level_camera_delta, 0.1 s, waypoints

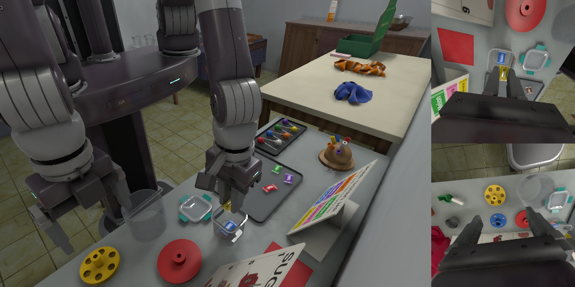R -200 328 232, 0 100 0, 60 0 80, 94. L 31 373 310, 0 100 0, -74 0 67, 20. Base. Camera 468, 0 59 81, 100 0 0

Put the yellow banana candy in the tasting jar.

R500500501 L498502488499501500497 B500500500
